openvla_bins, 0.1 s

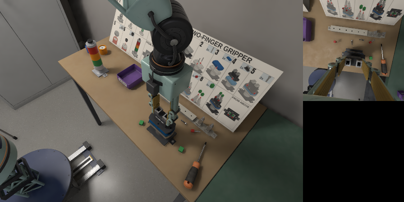R 42 46 632, 1 60 80, 69 58 -44, 63. Base. Camera 687, -1 -60 -80

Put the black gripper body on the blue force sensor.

128 129 130 128 128 128 77 128 128 128
